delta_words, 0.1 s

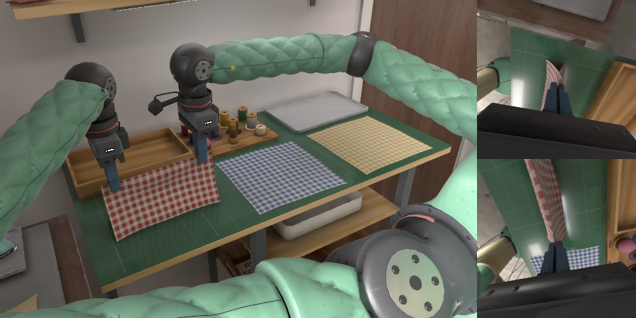R -101 458 771, 0 100 0, -48 0 88, 2. L -272 457 670, 0 100 0, -48 0 88, 2. Base. Camera 574, -2 52 85, 100 4 0

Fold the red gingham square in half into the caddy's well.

R up 14 open 2 L left 1 up 14 tipaway 0 open 2 B500500500
